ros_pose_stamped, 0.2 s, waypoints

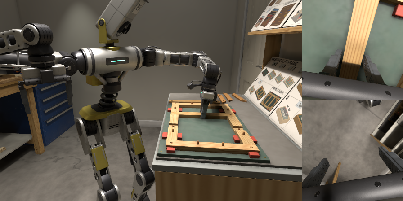R 309 -348 1046, 0 0 -100, 0 100 0, 110. L 396 284 887, -10 -10 -99, -70 72 0, 47. Base. Camera 979 -452 1234, -77 57 -29, 60 80 -2
right_pose: {position: {x: 0.3086, y: -0.3482, z: 1.0456}, orientation: {x: 0.000, y: -1.000, z: 0.001, w: 0.000}}
right_gripper: {position: 0.1100}
left_pose: {position: {x: 0.3964, y: 0.2844, z: 0.8872}, orientation: {x: 0.375, y: -0.924, z: 0.026, w: 0.066}}
left_gripper: {position: 0.0475}
base: {forward: 0.0000, left: 0.0000, turn_left: 0.000}

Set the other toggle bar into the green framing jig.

left_pose: {position: {x: 0.3924, y: 0.2891, z: 0.9209}, orientation: {x: 0.375, y: -0.924, z: 0.026, w: 0.064}}
base: {forward: -0.0002, left: 0.0000, turn_left: 0.000}
